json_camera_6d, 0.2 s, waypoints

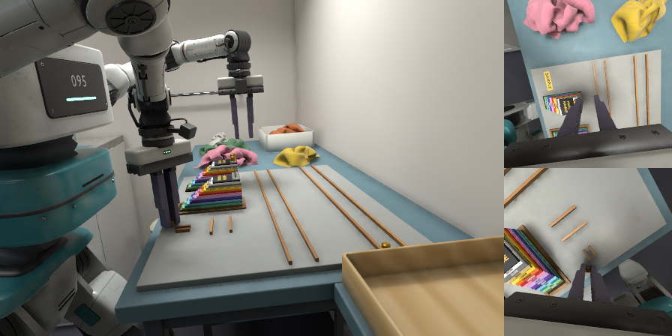R -177 112 666, 7 96 26, -63 24 -74, 13. L -24 -101 923, 7 96 26, 99 -9 7, 30. Base. Camera 294, -7 -96 -26
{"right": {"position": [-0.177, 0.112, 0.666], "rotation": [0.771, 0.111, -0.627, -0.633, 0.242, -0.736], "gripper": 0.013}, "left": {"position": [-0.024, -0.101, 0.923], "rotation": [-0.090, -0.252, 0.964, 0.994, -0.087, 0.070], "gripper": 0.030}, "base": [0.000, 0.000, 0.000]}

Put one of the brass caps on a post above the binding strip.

{"right": {"position": [-0.177, 0.106, 0.665], "rotation": [0.771, 0.111, -0.627, -0.632, 0.242, -0.736], "gripper": 0.000}, "left": {"position": [-0.024, -0.101, 0.923], "rotation": [-0.089, -0.251, 0.964, 0.994, -0.087, 0.069], "gripper": 0.030}, "base": [0.000, 0.000, 0.000]}
